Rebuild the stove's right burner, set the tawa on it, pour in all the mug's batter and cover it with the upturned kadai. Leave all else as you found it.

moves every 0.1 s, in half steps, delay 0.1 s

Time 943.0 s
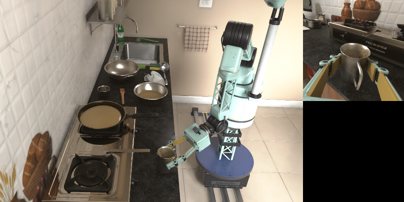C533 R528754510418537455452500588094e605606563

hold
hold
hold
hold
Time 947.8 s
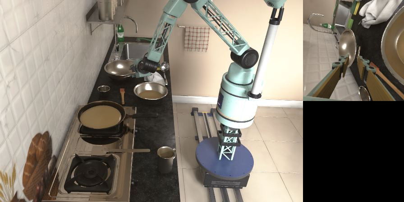C533 R475726699466553577521585451032e554576651

hold
hold
hold
R500500500
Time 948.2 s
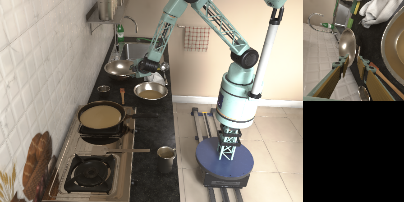C533 R476726699465553577521585451032e554575651

hold
hold
hold
R498512508502500501500
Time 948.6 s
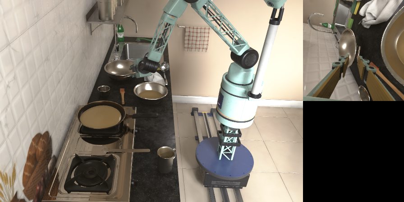C533 R476726699465553577521585451032e554575651

R494526515504500502500
R488546526507500504500
R487558536510500503500
R481558547510500503500
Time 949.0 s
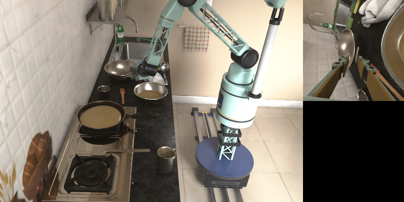C533 R474735704465549580520587455032e546584651

R479546552509500505500
R478532554511500506500
R477526551511498506500
R481520544512498507500
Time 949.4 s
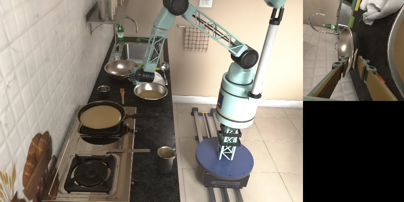C533 R469743715464542583517591461032e536596655

R485514535514498508500
R490512522512498507500
R495506513509500505500
R496502507505500503500
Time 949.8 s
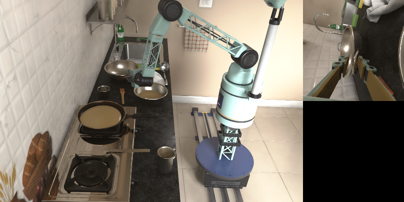C533 R466746721462534586513594469032e530604656

hold
hold
R501500498500500500468
hold
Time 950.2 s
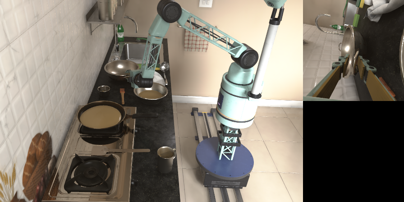C533 R466746721462533586513594470032e530605656

hold
hold
hold
hold
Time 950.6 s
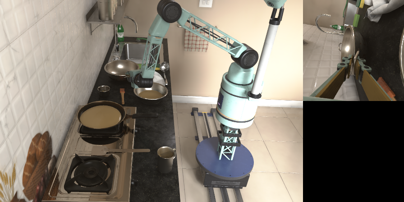C533 R466745721462532587512595470008e530605656

R500504500
hold
hold
hold
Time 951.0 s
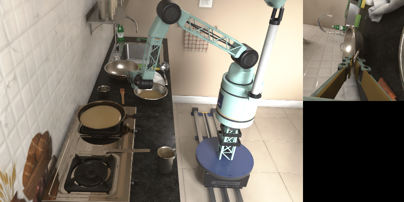C533 R466746721462529588511596473007e529607655

hold
hold
R500500500
R498492504489500494500
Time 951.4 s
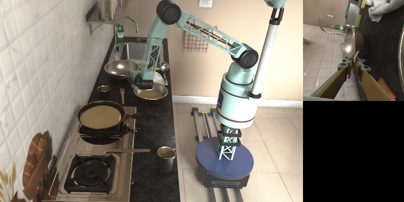C533 R466746721462529588511596473007e529607655

R497480510483500493500
R493460517476500489500
R492444523471498486500
R490430527466500486500
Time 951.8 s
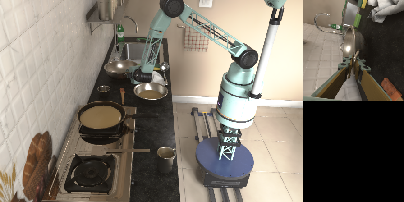C533 R465738725464543583518590461007e537592663

R491420525466500488500
R489416512470500488500
R489416494473500490500
R491416461482498495500
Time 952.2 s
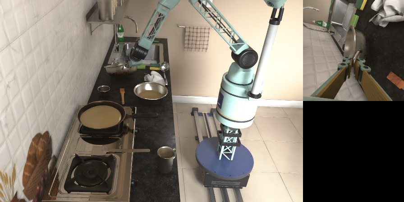C533 R462722727471568568527574438007e555569677

R496416432491498500500
R499416410497498501500
R500420404496498498500
R498420403494498499500
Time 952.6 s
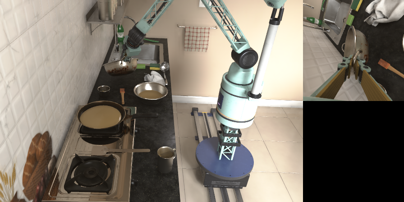C533 R462704709475576560531565430007e567558673

R498422403491498500500
R498422403489500499500
R497426405488502498500
R495426404485504499500
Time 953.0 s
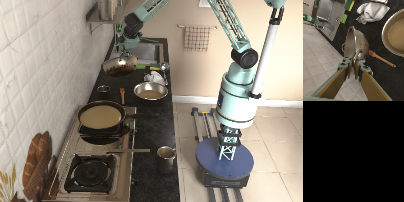C533 R461688688480585549533553422007e575553669

R494428401483506498500
R494428401483508498500
R493430400481512497500
R493430400481514497500
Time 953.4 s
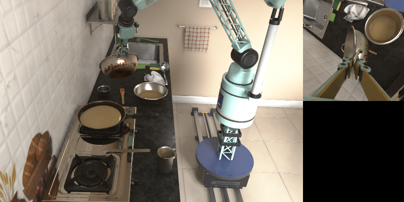C533 R460673666489593535530537412007e576553666

R491432399479514497500
R491434399478516499500
R491434399476518498500
R492434398474518497500
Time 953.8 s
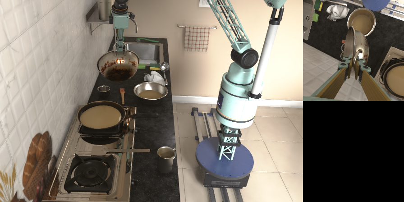C533 R458658644496598517520517404007e572556663

R490438397472516496500
R489438394470516497500
R487438395467518498500
R487440395466518500500
